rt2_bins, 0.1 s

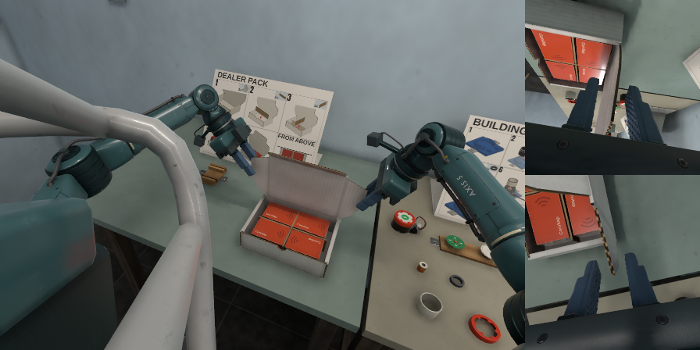R 609 -152 934, 5 41 -91, 100 -2 5, 28. L 615 134 935, 2 -63 -77, 100 -2 5, 30. Base. Camera 75 -97 1387, 72 27 -63, 38 -92 4

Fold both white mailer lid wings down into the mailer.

0 128 128 128 128 128 128 190 128 128 128 128 128 128 185 128 128 128
